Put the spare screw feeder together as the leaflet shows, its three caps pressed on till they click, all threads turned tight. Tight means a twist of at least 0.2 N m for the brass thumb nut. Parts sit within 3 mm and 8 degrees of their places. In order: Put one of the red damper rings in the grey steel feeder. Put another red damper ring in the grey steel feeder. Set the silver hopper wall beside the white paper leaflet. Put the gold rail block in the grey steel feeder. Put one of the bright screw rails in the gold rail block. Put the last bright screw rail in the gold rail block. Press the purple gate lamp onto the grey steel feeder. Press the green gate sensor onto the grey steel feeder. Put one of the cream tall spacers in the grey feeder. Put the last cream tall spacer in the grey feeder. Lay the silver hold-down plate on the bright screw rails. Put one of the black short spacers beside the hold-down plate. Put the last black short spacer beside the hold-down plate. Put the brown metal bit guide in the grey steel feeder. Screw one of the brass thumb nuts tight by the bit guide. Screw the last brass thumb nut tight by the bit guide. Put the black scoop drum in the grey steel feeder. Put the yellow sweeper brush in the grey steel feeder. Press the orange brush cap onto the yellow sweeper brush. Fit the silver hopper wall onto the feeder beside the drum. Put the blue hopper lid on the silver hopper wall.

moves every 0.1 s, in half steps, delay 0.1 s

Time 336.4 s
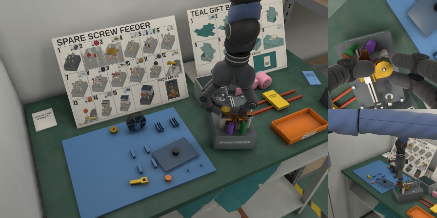C543 R546648406499600500401499510021t500478658i515521660m485521660e643521425

R501498496500406500500e496494501
R499498496500404500500
R500496498502404502500
R500496498500406502500e498490500
R499498496500406500500
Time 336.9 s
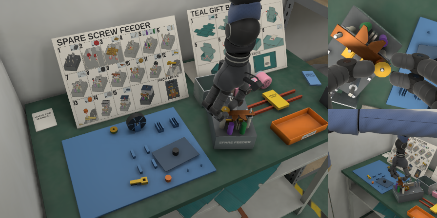C543 R546648406499600500432500427021t500478659i515521660m485521660e642519426

R499498496500404500500
R499496496500404500500e496494501
R497496496500420500500
R497498496500458500500
hold
